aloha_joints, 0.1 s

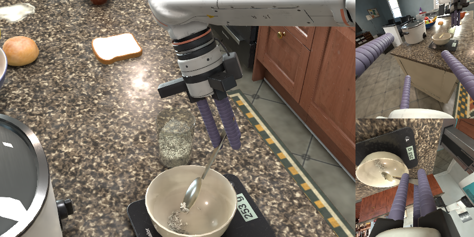R joints 122 3 -54 70 95 -126 45, 585 -454 155, -20 45 -87, -83 -54 -8, 24. L joints 101 61 75 127 -2 12 87, 609 32 229, 57 -81 -12, -82 -57 0, 116. Torso joints 734. Camera 902 76 735, -29 -69 -66, -92 38 1
[1.768, 1.064, 1.301, 2.217, -0.030, 0.205, 1.526, 1.00, 2.129, 0.056, -0.934, 1.226, 1.658, -2.201, 0.783, 0.21, 0.734]

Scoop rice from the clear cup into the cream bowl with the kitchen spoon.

[1.767, 1.062, 1.301, 2.217, -0.030, 0.207, 1.525, 1.00, 2.126, -0.033, -1.024, 1.382, 1.688, -2.045, 0.458, 0.00, 0.734]
